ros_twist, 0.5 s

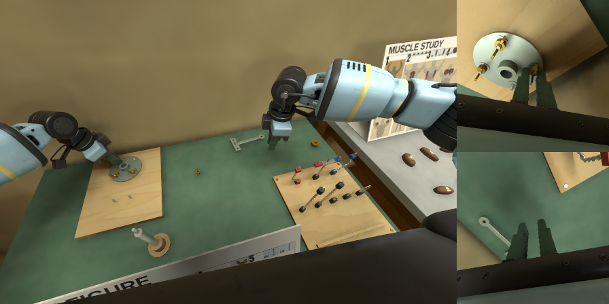R 543 -218 101, 0 0 -100, -98 21 0, 17. L 621 321 32, 14 -21 -97, 82 58 -1, 12. Base. Head -10 52. Camera 202 -13 530, 61 -11 -79, -17 -98 0

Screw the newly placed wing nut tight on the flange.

right_twist: {linear: {x: 0.000, y: 0.000, z: 0.000}, angular: {x: 0.00, y: 0.00, z: 0.00}}
right_gripper: {position: 0.017}
left_twist: {linear: {x: 0.000, y: 0.001, z: 0.022}, angular: {x: 0.01, y: -0.01, z: -0.02}}
left_gripper: {position: 0.027}
cmd_vel: {linear: {x: 0.000, y: 0.000}, angular: {z: 0.000}}
head: {pan: 0.00, tilt: 0.00}
